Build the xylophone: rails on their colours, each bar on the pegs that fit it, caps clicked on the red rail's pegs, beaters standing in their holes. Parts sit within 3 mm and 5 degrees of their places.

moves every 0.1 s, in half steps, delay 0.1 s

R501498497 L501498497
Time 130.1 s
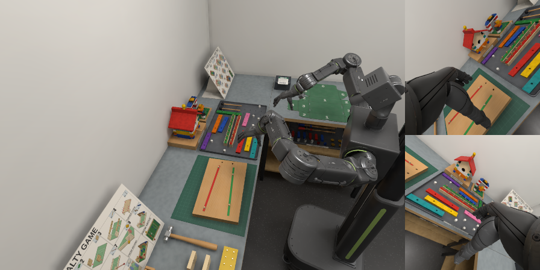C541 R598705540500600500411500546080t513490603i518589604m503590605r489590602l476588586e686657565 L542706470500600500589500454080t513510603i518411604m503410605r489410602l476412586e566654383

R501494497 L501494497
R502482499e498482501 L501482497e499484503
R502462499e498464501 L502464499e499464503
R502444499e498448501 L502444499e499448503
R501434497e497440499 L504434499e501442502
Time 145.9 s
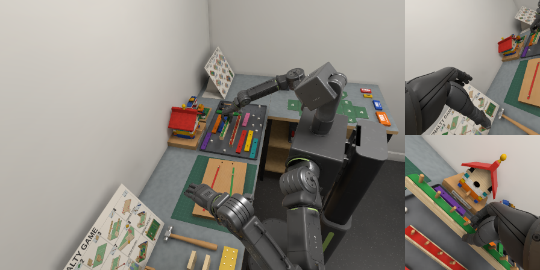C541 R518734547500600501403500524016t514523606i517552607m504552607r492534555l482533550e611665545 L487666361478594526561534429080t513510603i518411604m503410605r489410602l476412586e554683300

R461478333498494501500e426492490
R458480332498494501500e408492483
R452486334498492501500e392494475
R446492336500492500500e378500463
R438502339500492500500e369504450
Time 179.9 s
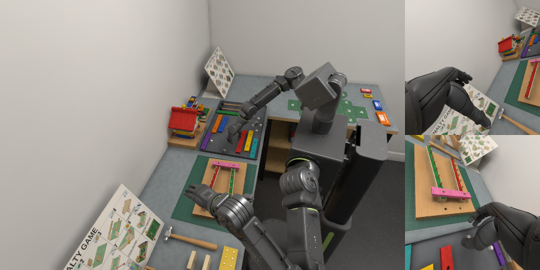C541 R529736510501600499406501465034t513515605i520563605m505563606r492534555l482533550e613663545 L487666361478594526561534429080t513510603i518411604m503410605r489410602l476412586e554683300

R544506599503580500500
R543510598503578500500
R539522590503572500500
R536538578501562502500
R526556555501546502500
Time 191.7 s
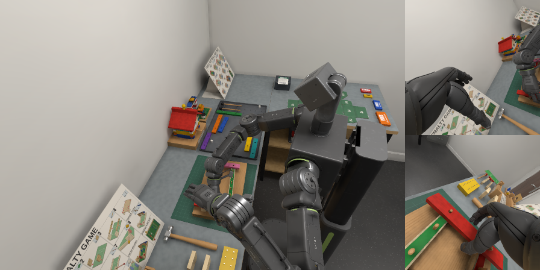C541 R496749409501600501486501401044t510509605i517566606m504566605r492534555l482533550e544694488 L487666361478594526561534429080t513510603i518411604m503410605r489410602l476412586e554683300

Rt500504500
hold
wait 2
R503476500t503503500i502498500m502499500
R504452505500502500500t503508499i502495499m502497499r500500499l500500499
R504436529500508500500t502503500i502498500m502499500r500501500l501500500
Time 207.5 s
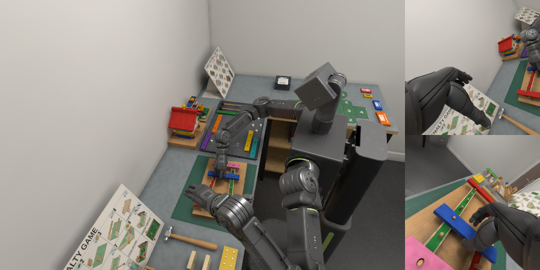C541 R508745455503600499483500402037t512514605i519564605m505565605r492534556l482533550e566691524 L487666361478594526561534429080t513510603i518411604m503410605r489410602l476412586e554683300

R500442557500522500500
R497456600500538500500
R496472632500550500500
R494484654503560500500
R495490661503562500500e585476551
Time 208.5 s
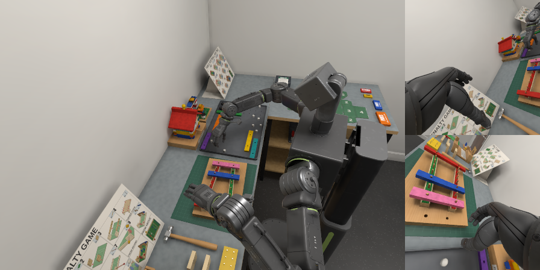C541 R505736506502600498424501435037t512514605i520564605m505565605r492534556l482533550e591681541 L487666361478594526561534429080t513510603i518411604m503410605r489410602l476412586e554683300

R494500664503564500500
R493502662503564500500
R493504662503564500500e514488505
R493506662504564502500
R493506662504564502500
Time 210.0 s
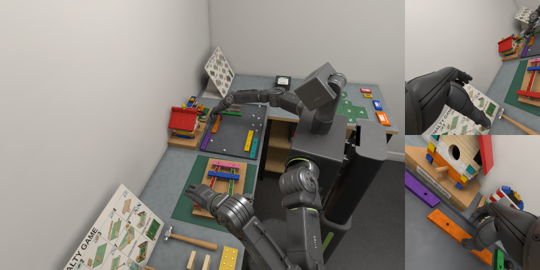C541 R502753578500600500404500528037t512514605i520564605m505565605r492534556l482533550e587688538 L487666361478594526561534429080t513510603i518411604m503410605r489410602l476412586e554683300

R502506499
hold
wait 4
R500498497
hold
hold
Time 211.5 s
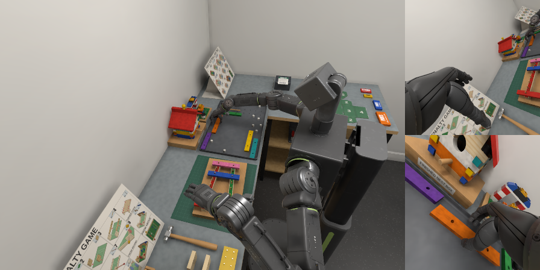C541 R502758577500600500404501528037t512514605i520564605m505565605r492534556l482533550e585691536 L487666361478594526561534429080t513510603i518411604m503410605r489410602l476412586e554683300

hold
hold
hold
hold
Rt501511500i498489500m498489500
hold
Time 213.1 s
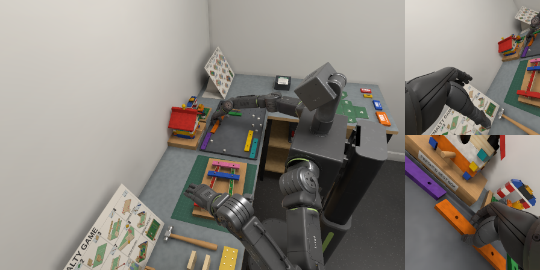C541 R502761577500600500404500528022t516521605i517557606m504555606r492534556l482533550e583693534 L487666361478594526561534429080t513510603i518411604m503410605r489410602l476412586e554683300

R503448498e521464522
R504416495e533448531
R504400482498496501500e540444530
R505396459500488500500
R503404430500478500500
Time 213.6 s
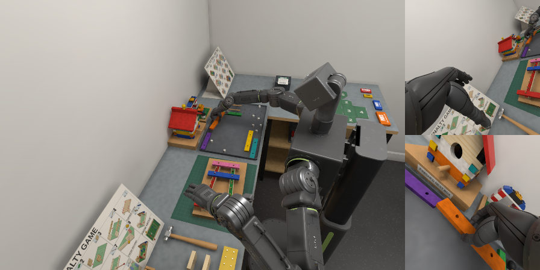C541 R502748576500600500404500527021t517522605i516557606m504555606r492534556l482533550e590683540 L487666361478594526561534429080t513510603i518411604m503410605r489410602l476412586e554683300

R503428393500468500500
R504452360500458500500
R504472338498452501500
R504482328498448501500e516492505
R505490325497448500500e501494502
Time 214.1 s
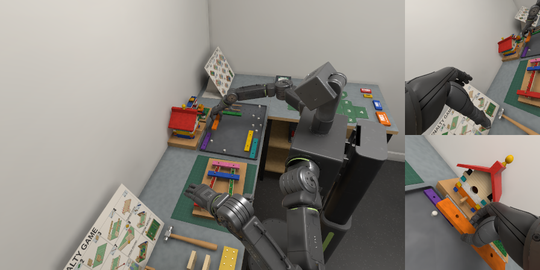C541 R502737555500600501400500505021t517522605i516557606m504555606r492534556l482533550e598678543 L487666361478594526561534429080t513510603i518411604m503410605r489410602l476412586e554683300

R505492325499448498500
R505494325499446498500
R505494325498446501500
R505494325498446501500
R505496325498448501500e441508481
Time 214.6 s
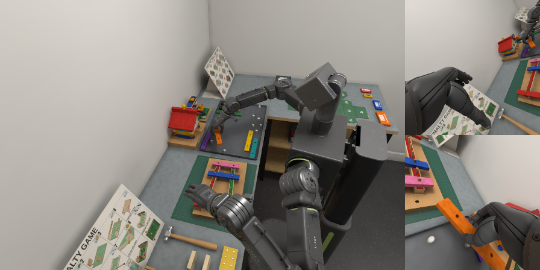C541 R502735515500600501406500465021t517522605i516557606m504555606r492534556l482533550e594679542 L487666361478594526561534429080t513510603i518411604m503410605r489410602l476412586e554683300

R503498323499448498500e429508475
R503498326499448498500e422510468
R503498326500446500500e412512458
R503500326498446501500e409514451
R506502326498448501500e402516438
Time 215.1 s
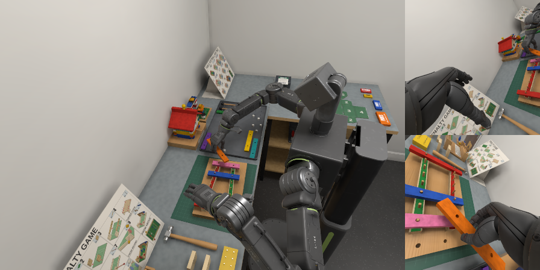C541 R502735479500600501426501433021t517522605i516557606m504555606r492534556l482533550e578681535 L487666361478594526561534429080t513510603i518411604m503410605r489410602l476412586e554683300

R506502326498448501500e402520428
R506504326498448501500e401518417
R504504328498448501500e404518407
R505504332498450501500e407518395
R504504338500452500500e415516389
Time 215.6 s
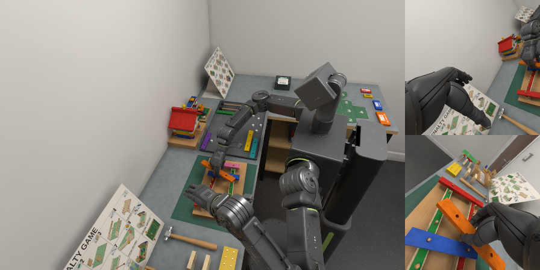C541 R502736446499600501453500412021t517522605i516557606m504555606r492534556l482533550e561683522 L487666361478594526561534429080t513510603i518411604m503410605r489410602l476412586e554683300

R505506362500458500500e431512397
R505510389498468501500
R505520429498480501500
R504526462498488501500
R502522486
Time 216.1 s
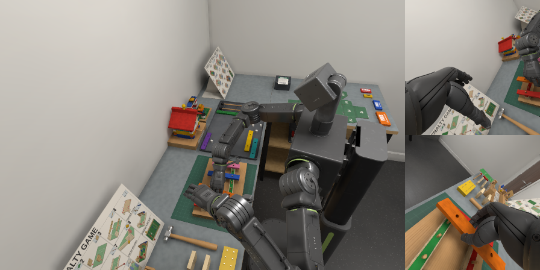C541 R503739418500600501480501402021t517522605i516558606m504555606r492534556l482533550e547687501 L486666360478594526561534429080t513510603i518411604m503410605r489410602l476412586e554683300

R502512496
hold
hold
hold
hold
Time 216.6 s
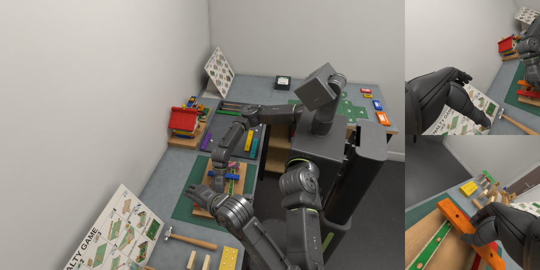C541 R503741417499600500481500402021t517522605i516558606m504555606r492534556l482533550e547689501 L487666361478594526561534429080t513510603i518411604m503410605r489410602l476412586e554683300

hold
hold
R502498503
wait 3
R504500502498492501500
R504502502498484501500
R502502503498480501500
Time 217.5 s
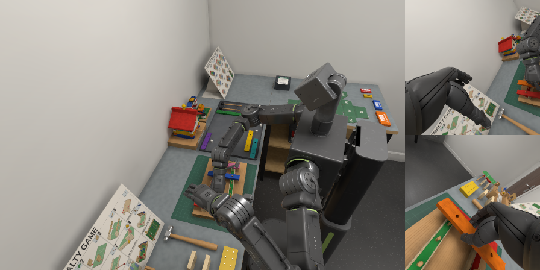C541 R503741417499600500485500401021t517522605i516558606m504555606r492534556l482533550e547689501 L487666361478594526561534429080t513510603i518411604m503410605r489410602l476412586e554683300

R501502502498480501500
hold
hold
hold
hold
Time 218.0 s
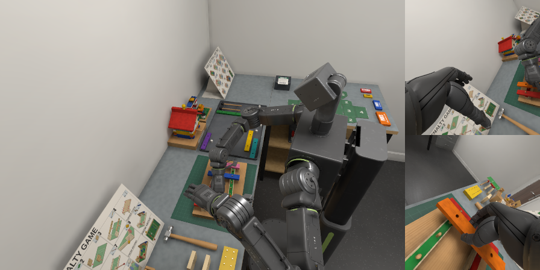C541 R502742417499600499494499400021t517522605i516558606m504555606r492534556l482533550e547690500 L487666361478594526561534429080t513510603i518411604m503410605r489410602l476412586e554683300

hold
R501500502
R501504502502498499500
R501506502
R503508500
R503508500
R503510500
R503510500
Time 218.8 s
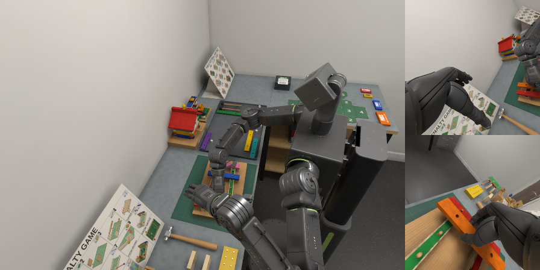C541 R502743417499600500494500400021t517522605i516558606m504555606r492534556l482533550e547691499 L487666361478594526561534429080t513510603i518411604m503410605r489410602l476412586e554683300

R501510502
R501510502
R503510500
R503508500
hold
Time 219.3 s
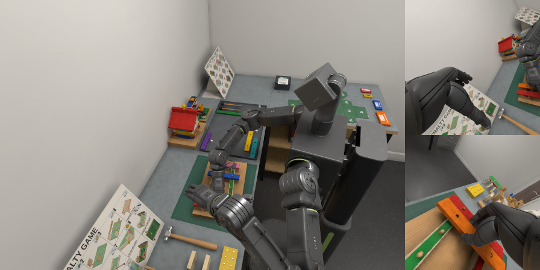C541 R502746417499600500494500400021t517522605i516558606m504555606r492534556l482533550e547692498 L487666361478594526561534429080t513510603i518411604m503410605r489410602l476412586e554683300

R503502500
hold
hold
hold
Rt495493499i500507500m500507500
Rt494484499i500512500m501512500
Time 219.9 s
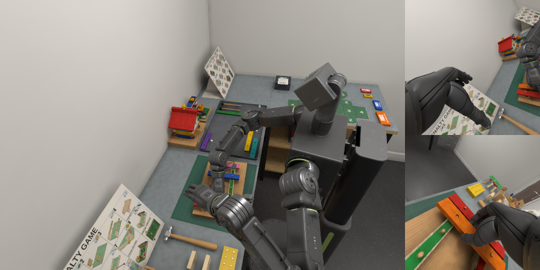C541 R502747417499600500494500400021t517522605i516558606m504555606r492534556l482533550e547693498 L487666361478594526561534429080t513510603i518411604m503410605r489410602l476412586e554683300

Rt494483498i499512499m501511499
Ri499512499m501512499
Rt499497500i499511500m500512500
Rt500504501i500509501m500509502
Rt501506501i500504501m499502503
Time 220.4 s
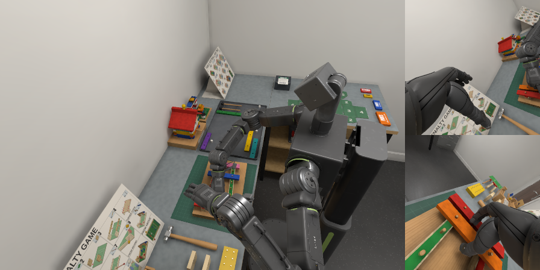C541 R502746418499600500494500400048t511506604i516565606m505569605r492534556l482533550e547693498 L487666361478594526561534429080t513510603i518411604m503410605r489410602l476412586e554683300

Ri501501502m499491503
Rt501503500i501497501m499491503
Ri500495500m499491502
Ri500496499m499488500
Rm500487497
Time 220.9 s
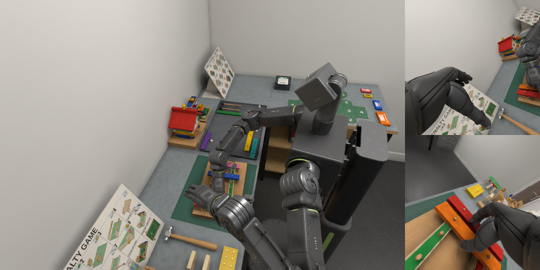C541 R502745417499600499495499400039t512512605i516564607m504564608r492534556l482533550e547693498 L487666360478594526561534429080t513510603i518411604m503410605r489410602l476412586e554683300

Rm500489495
Rt500501500m501501497
R503490500t500503500i502499499m501510500
R503466500i503499498
R508450524501510502500i504499499
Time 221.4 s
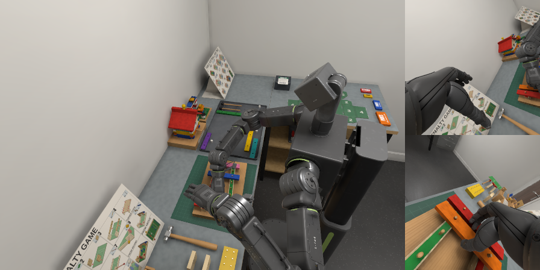C541 R502746417499600499494499400034t512513605i517564606m505556604r492534556l482533550e547693498 L487666361478594526561534429080t513510603i518411604m503410605r489410602l476412586e554683300

R516450565501528502500i502500500e524460572
R525460608500548500500e552458611
R535472641500562500500
R544480657499568498500
R550486662499572498500
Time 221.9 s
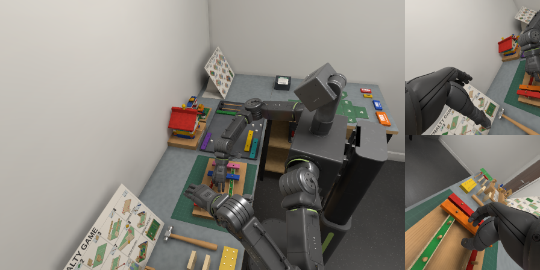C541 R505737432498600500472500404035t512515605i520563605m505563605r492534556l482533550e554686514 L487666361478594526561534429080t513510603i518411604m503410605r489410602l476412586e554683300

R556492663499574498500
R562496661502574499500
R568500659502574499500
R574502657502574499500
R577504657500574500500
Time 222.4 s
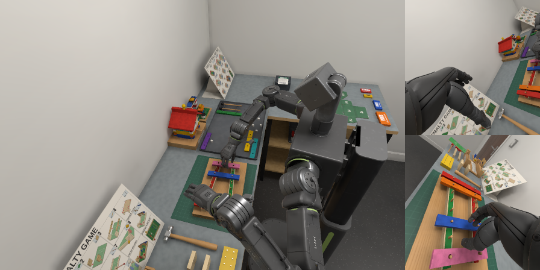C541 R517736465499600500428499431035t512515605i520563605m505563605r492534556l482533550e583683537 L487666361478594526561534429080t513510603i518411604m503410605r489410602l476412586e554683300

R578506656502574499500e662472537
R577506657502574499500
R578506656502574499500
R578506656502572499500
R578506656502572499500
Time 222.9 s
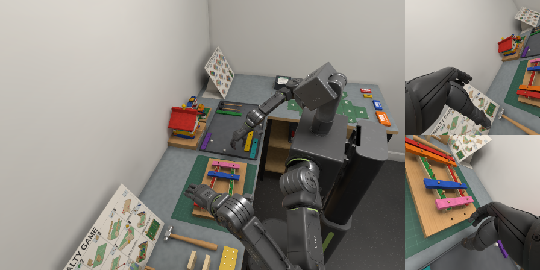C541 R532736497499600500403499477035t512515605i520563605m505563605r492534556l482533550e616678544 L487666361478594526561534429080t513510603i518411604m503410605r489410602l476412586e554683300

R572514644502568499500
R563526625502558499500
R547546594502544499500
R531564562502528499500
R517572532502516499500
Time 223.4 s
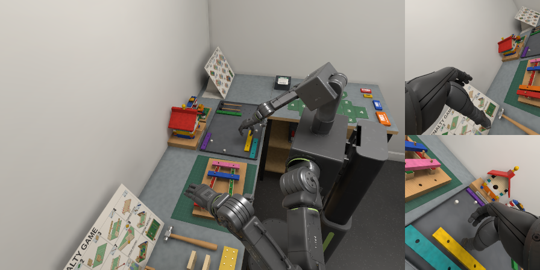C541 R546740525499600501402499522035t512515605i520563605m505563605r492534556l482533550e637672541 L487666361478594526561534429080t513510603i518411604m503410605r489410602l476412586e554683300

R508572514
R504556505
hold
hold
R502502499500500500500
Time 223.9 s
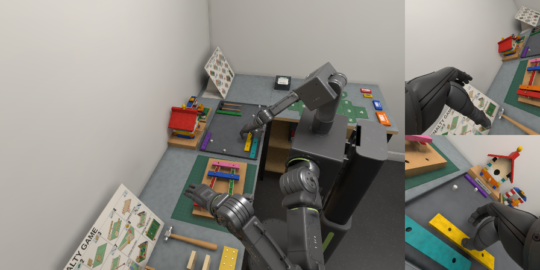C541 R548753529500600501404500529035t512515605i520563605m505563605r492534556l482533550e635675542 L487666361478594526561534429080t513510603i518411604m503410605r489410602l476412586e554683300

R502500499
hold
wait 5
R505514496498500501500
R508528494
R510536493
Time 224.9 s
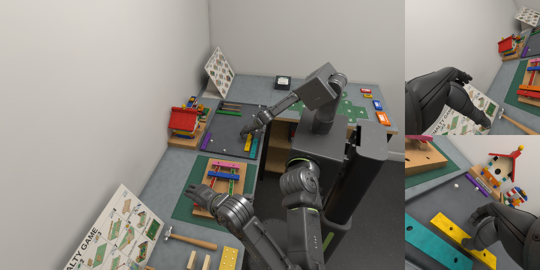C541 R549756529500600500404500529035t512515605i520563605m505563605r492534556l482533550e635676542 L487666361478594526561534429080t513510603i518411604m503410605r489410602l476412586e554683300

R506532495
R502520499
R496510501
R492502503
R490500503
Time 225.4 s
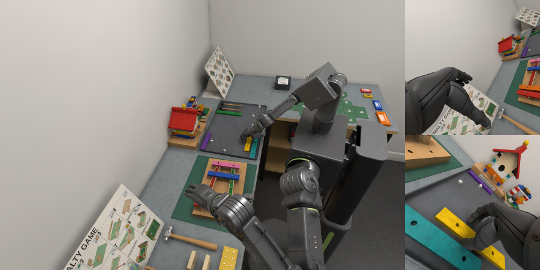C541 R549760529500600500404500529035t512515605i520563605m505563605r492534556l482533550e633678542 L487666361478594526561534429080t513510603i518411604m503410605r489410602l476412586e554683300

R494502502
R500504500
R504506499
R504506499
hold
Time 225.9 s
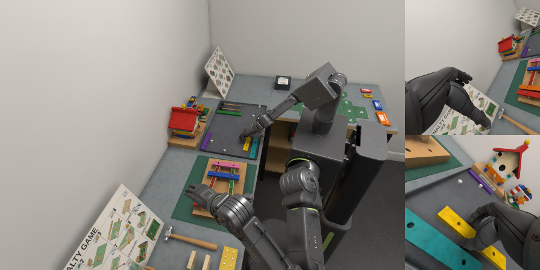C541 R548761529500600500404500529035t512515605i520563605m505563605r492534556l482533550e632679542 L487666361478594526561534429080t513510603i518411604m503410605r489410602l476412586e554683300

R502502499
hold
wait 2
Rt501510500i497491500m498491500
hold
Ri498492500m499492500
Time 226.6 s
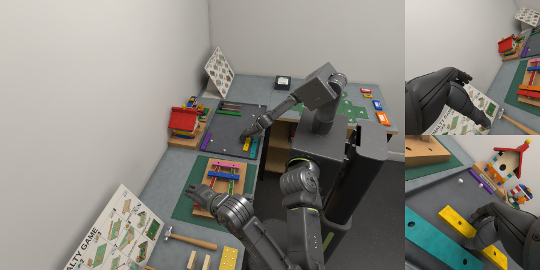C541 R548762529500600500404500529027t513519605i519559606m504559606r492534556l482533550e632679542 L487666361478594526561534429080t513510603i518411604m503410605r489410602l476412586e554683300

Rt501508499i499493499m500494499
Rt502513498i500490498m500492498
Rt502518497m500490497
Rt503522495m500489496
Rt503527492i499491498m501488495
Rt503529491m501487494
hold
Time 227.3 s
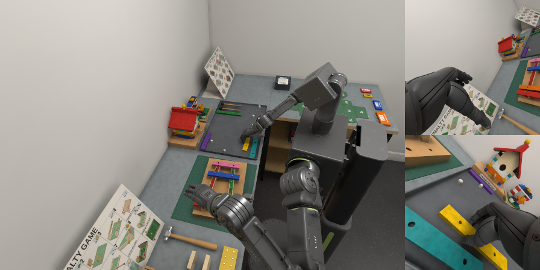C541 R548761529500600500404500529022t513520606i518556606m503555606r492534556l482533550e632679542 L487666361478594526561534429080t513510603i518411604m503410605r489410602l476412586e554683300

hold
R501476502
R500448500
R498418497500496500500
R490400487498492501500
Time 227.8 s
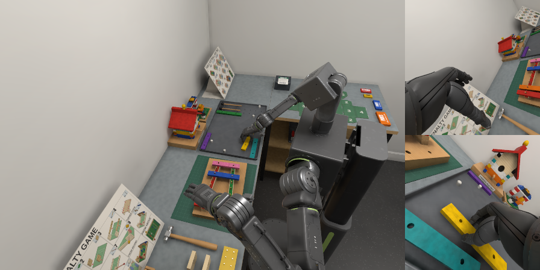C541 R548758529500600500404500529022t515522606i517558607m503556606r492534556l482533550e633677542 L487666361478594526561534429080t513510603i518411604m503410605r489410602l476412586e554683300

R477394472500482500500
R457398452500472500500
R430418425500456500500e442498516
R407438402498440501500e407512519
R396456383500432500500e373518517
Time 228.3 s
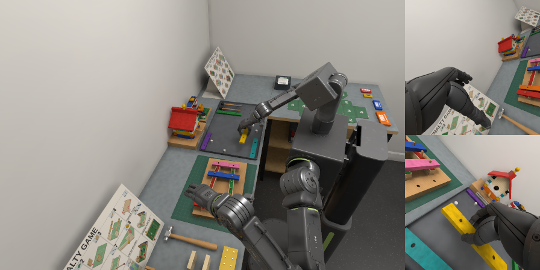C541 R539737520500600500401500510022t516522606i517558607m503556606r492534556l482533550e628674544 L487666361478594526561534429080t513510603i518411604m503410605r489410602l476412586e554682300

R396468373500428500500
R412478358500430500500
R431486347498434501500
R456496336498440501500
R471502330498444501500e371522466
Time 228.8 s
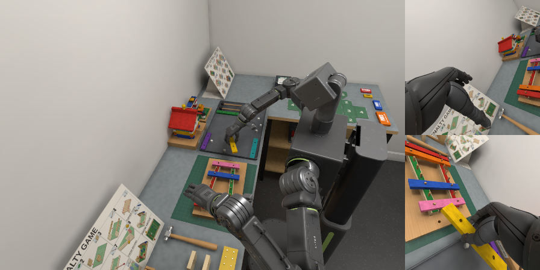C541 R521732495501600500406501466022t516522606i517558607m503556606r492534556l482533550e605678544 L486666361478594526561534429080t513510603i518411604m503410605r489410602l476412586e554683300

R480508328498442501500
R478512329498436501500
R475514332498430501500
R472514334498426501500
R469512341498424501500
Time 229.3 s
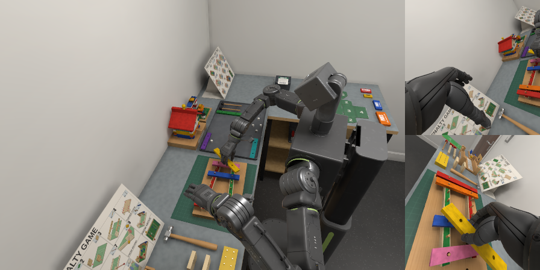C541 R514734456500600500435500424021t516522606i517558607m503556606r492534556l482533550e571683531 L487666361478594526561534429080t513510603i518411604m503410605r489410602l476412586e554683300

R470512348498426501500e383510393
R475514372497436502500
R481518397497450502500
R488526434497468502500
R495530464498482501500
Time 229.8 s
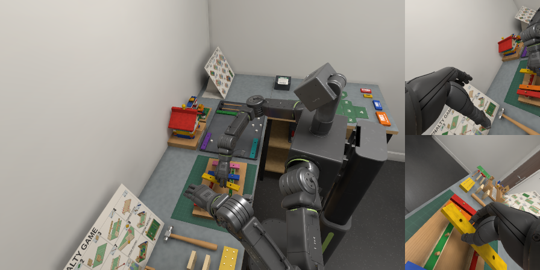C541 R507737429500600500476500403021t516522606i517558607m503556606r492534556l482533550e552686512 L486666360478594526561534429080t513510603i518411604m503410605r489410602l476412586e554683300

R499524486
hold
hold
hold
hold
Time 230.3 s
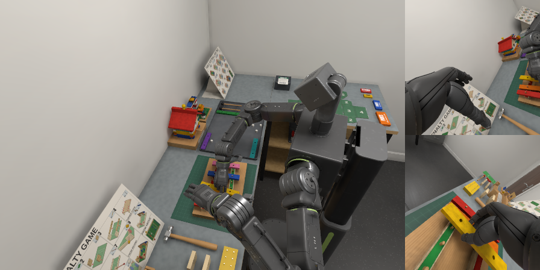C541 R507741426500600499481499402021t516522606i517558607m503556606r492534556l482533550e552688509 L487666361478594526561534429080t513510603i518411604m503410605r489410602l476412586e554683300

hold
hold
hold
R504498502
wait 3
R501500502501492502500
R502502503501482502500
R502504503500478500500
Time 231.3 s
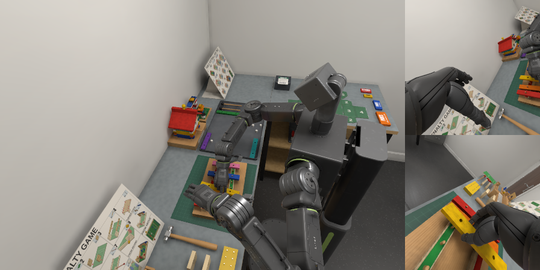C541 R507741426500600500485500401021t516522606i517558607m503556606r492534556l482533550e552689509 L487666361478594526561534429080t513510603i518411604m503410605r489410602l476412586e554683300

R504504502500480500500
R503502500500486500500
hold
R503498500
hold
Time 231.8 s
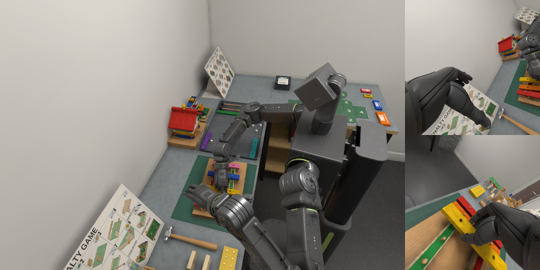C541 R507742426500600500494500400021t516522606i517558607m503556606r492534556l482533550e551690508 L487666361478594526561534429080t513510603i518411604m503410605r489410602l476412586e554683300

hold
R501500502
R501502502
R501504502
R503508500
R503510500
R503510500
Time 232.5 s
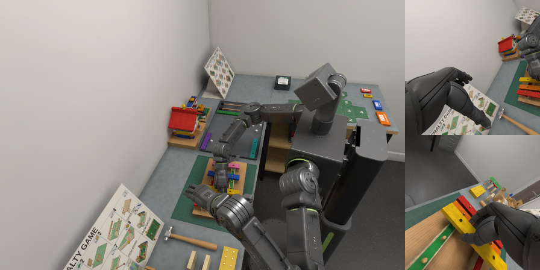C541 R507743426500600500495500400021t516522606i517558607m503556606r492534556l482533550e551690507 L487666361478594526561534429080t513510603i518411604m503410605r489410602l476412586e554683300

R503510500
R503510500
R503512500
R503512500
R503508500
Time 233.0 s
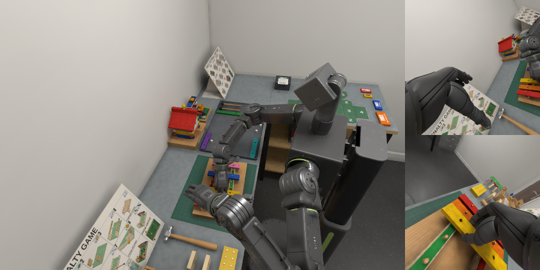C541 R507745426500600500494500400021t516522606i517558607m503556606r492534556l482533550e551692507 L487666361478594526561534429080t513510603i518411604m503410605r489410602l476412586e554683300

R503504500
hold
hold
hold
Rt495486499i500507500m500511500
Rt495482498i500511500
